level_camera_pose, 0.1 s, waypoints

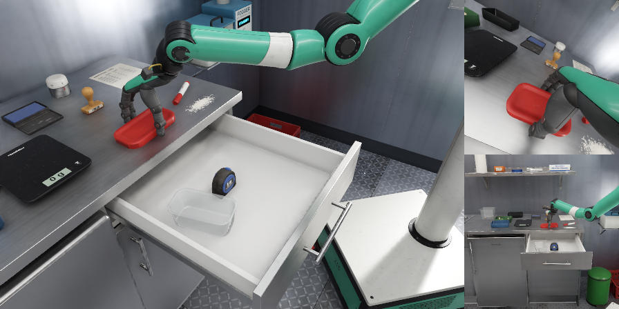R -257 497 772, -8 99 -11, -82 0 57, 100, tips 22 -1 153, 30 119 155, 6 120 154. Camera 660, -2 62 78, 100 4 0
R436624443492599489418500557100t500500500i500500500m500500500

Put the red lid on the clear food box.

R436624443492599489417500556091t500506500i500496500m500495500
